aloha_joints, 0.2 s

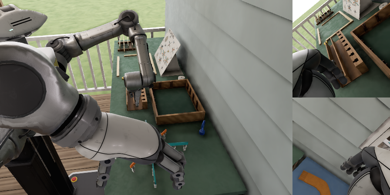R joints 6 97 44 112 99 -99 29, 443 -532 547, 0 0 -100, 100 0 0, 104, tips 9 -10 133, 25 112 135, 7 113 135, -11 113 131. L joints 100 41 -106 111 -87 96 -3, 461 158 175, 0 1 -100, 2 -100 -1, 40, tips 14 -22 134, 26 -78 136, 7 -79 136, -11 -43 71. Torso joints 771. Base. Camera 451 -729 852, 6 80 -59, 99 -10 -4
[1.743, 0.708, -1.848, 1.932, -1.512, 1.672, -0.052, 0.38, 0.014, -0.022, 0.134, 0.026, -0.078, 0.136, 0.007, -0.079, 0.136, -0.011, -0.043, 0.071, 0.098, 1.688, 0.761, 1.963, 1.728, -1.727, 0.499, 1.00, 0.009, -0.010, 0.133, 0.025, 0.112, 0.135, 0.007, 0.113, 0.135, -0.011, 0.113, 0.131, 0.771, 0.000, 0.000, 0.000]

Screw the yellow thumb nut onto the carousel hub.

[1.715, 0.858, -1.884, 1.986, -1.512, 1.669, -0.019, 0.39, 0.014, -0.022, 0.134, 0.026, -0.079, 0.136, 0.007, -0.079, 0.136, -0.011, -0.044, 0.071, 0.097, 1.687, 0.761, 1.963, 1.727, -1.728, 0.498, 1.00, 0.009, -0.010, 0.133, 0.025, 0.112, 0.135, 0.007, 0.113, 0.135, -0.011, 0.113, 0.131, 0.771, 0.000, 0.000, 0.000]
